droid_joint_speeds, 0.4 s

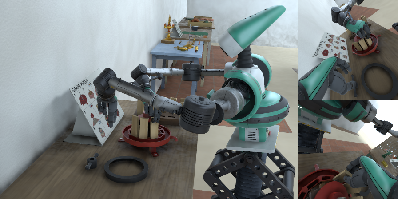R joints 93 -1 -79 66 120 -89 -76, 396 156 154, -8 4 -100, -81 58 8, 7, tips 15 40 124, 22 63 127, 3 62 126, -10 40 66, -21 39 60. L joints 133 84 -113 91 124 -79 -58, 467 402 213, 0 0 -100, -45 89 0, 28, tips 15 -25 124, 23 -69 125, 6 -68 125, -10 -40 67, -22 -39 60. Torso joints 214. Base. Camera -129 1407 697, 38 -87 -32, -91 -42 4

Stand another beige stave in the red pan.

[-0.02, 0.00, -0.01, -0.01, -0.01, 0.01, -0.01, 1.00, 0.000, -0.027, 0.010, 0.001, 0.009, 0.003, -0.001, 0.008, 0.005, 0.000, 0.000, 0.000, 0.000, 0.000, 0.000, 0.00, 0.00, 0.00, 0.00, 0.00, 0.00, 0.00, 0.68, 0.000, 0.002, 0.000, 0.003, -0.003, 0.000, 0.000, 0.000, 0.000, 0.000, 0.000, 0.000, 0.000, 0.000, 0.000, 0.000, 0.000, 0.000, 0.000]
